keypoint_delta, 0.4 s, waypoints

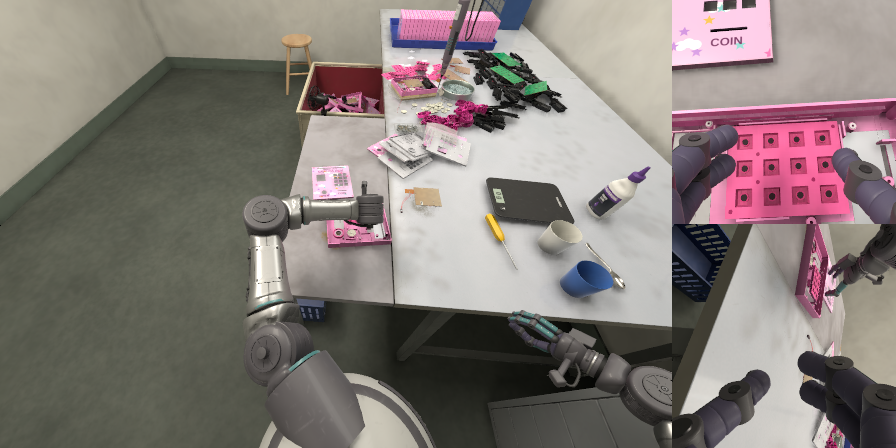R 334 495 149, -59 41 70, -26 -91 31, 12, tips 0 -12 96, 8 12 97, -8 12 97. L 68 567 492, -4 74 67, 99 9 -4, 43, tips 0 28 96, 8 -26 97, -8 -27 97. Camera 610, 0 79 61, 100 0 0

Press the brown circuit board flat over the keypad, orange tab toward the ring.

R500500500501504499499496502t500500500i500501500m500499500 L499476500496500500505501500t500500499i500500500m500500499
